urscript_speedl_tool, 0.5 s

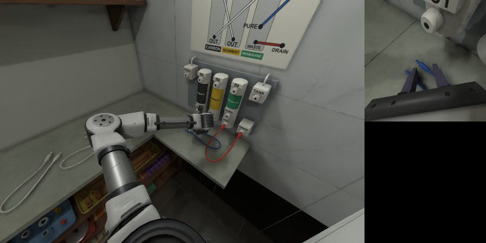R 70 531 554, -12 76 64, 98 -2 21, 37. Base. Head -19 41. Camera 554, 0 66 75, 100 0 0

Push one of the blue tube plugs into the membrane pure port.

speedl(in_tool([0.001, -0.001, 0.024, 0.00, 0.00, 0.00]), a=5)
rq_move(169)
set_base([0.000, 0.000, 0.000])
set_head([0.00, 0.00])
